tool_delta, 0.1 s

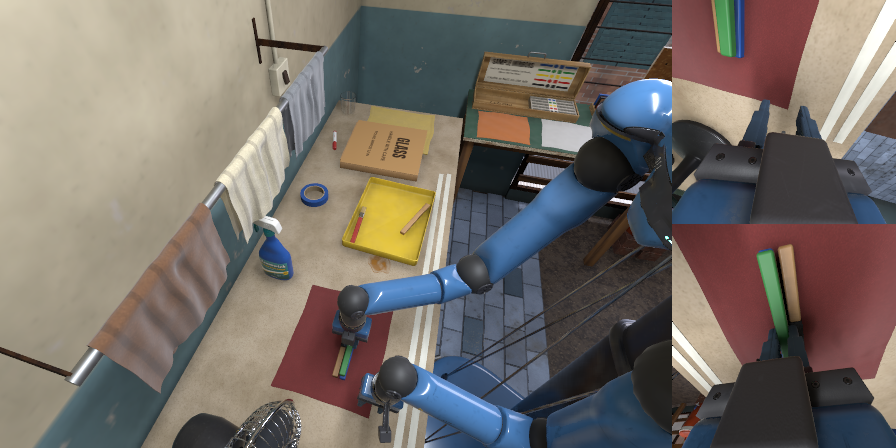R 34 971 417, 0 100 0, -96 0 28, 15. L 78 949 250, -17 99 5, 94 17 -28, 40. Base. Camera 1845, -1 75 66, 100 1 0

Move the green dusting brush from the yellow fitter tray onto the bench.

R500500502500500500485 L500500500 B500500500
